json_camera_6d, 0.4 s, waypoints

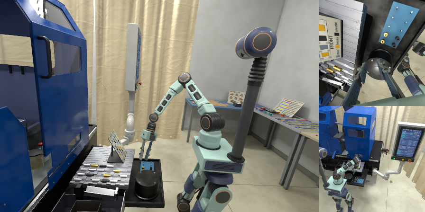R -108 354 1097, -25 96 -9, 74 25 63, 36. Base. Camera 1514, 9 -96 -26
{"arm": {"position": [-0.108, 0.354, 1.097], "rotation": [-0.627, -0.089, 0.774, 0.739, 0.247, 0.627], "gripper": 0.036}, "base": [0.000, 0.000, 0.000]}

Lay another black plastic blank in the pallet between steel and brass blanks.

{"arm": {"position": [-0.068, 0.376, 1.187], "rotation": [-0.368, 0.233, 0.900, 0.921, 0.227, 0.318], "gripper": 0.036}, "base": [0.000, 0.000, 0.000]}
